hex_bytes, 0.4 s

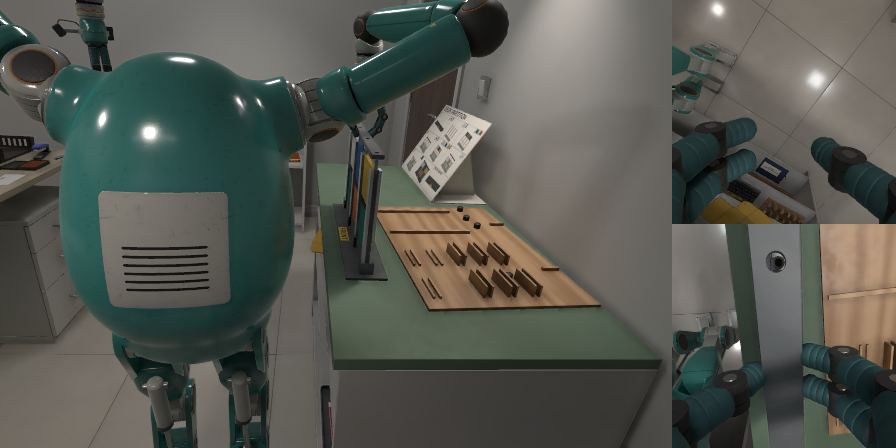R 83 191 1025, 4 100 1, 100 -4 7, 19, tips 0 -19 144, 12 17 146, -12 17 146. L -586 123 1082, -1 100 0, -58 0 81, 35, tips 0 27 145, 12 -26 147, -12 -26 147. Base. Camera 482, 3 40 92, 100 -6 0

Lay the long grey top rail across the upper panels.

7FC80384C7EB813800F85800800800800800800800800800800800800800800800B79800800800800800800800800800800800800
